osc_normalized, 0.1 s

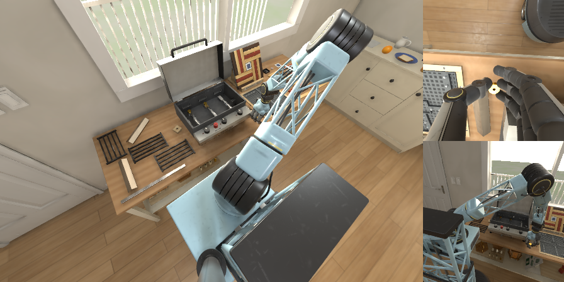R 386 -566 69, 1 -4 -100, 6 100 -4, 9, tips 0 -15 175, 30 8 177, 0 17 178, -30 17 178. Base. Camera -5 161 955, 42 -32 -85, -60 -80 0

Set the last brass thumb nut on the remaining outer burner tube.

[0.000, 0.000, 0.013, 0.000, 0.000, 0.000, 1.00, 0.000, 0.000, 0.000, 0.000, 0.000, 0.000, 0.000, 0.000, 0.000, 0.000, 0.000, 0.000, 0.000, 0.000, 0.000]
